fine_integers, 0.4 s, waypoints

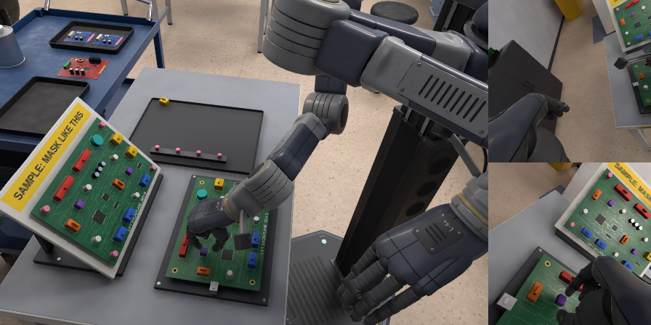R 499 103 56, 1 0 -100, 88 -48 1, 11, tips 14 29 124, 15 65 125, 6 44 73, -10 40 65, -22 39 59. L 328 383 307, 0 0 -100, -100 0 0, 96, tips 15 12 123, 21 -106 124, 4 -106 125, -13 -107 122, -28 -104 102. Base. Camera 596 540 751, -26 -66 -70, -94 33 4
49950,10279,5617,27010,15926,99,1090,1446,2857,12438,1495,6496,12549,630,4397,7336,-1003,4016,6533,-2160,3929,5874,32829,38290,30724,22202,-22203,-31,9600,1507,1200,12308,2109,-10567,12423,401,-10621,12529,-1253,-10690,12154,-2814,-10438,10221,0,0,0

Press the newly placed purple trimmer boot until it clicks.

48817,10676,4217,26995,16065,30,1089,1463,2891,12447,1546,6476,12560,622,4391,7337,-970,4073,6503,-2133,3930,5885,32816,38282,30729,22213,-22213,-29,9600,1506,1200,12308,2109,-10567,12423,401,-10621,12530,-1253,-10690,12154,-2814,-10438,10221,47,6,-4
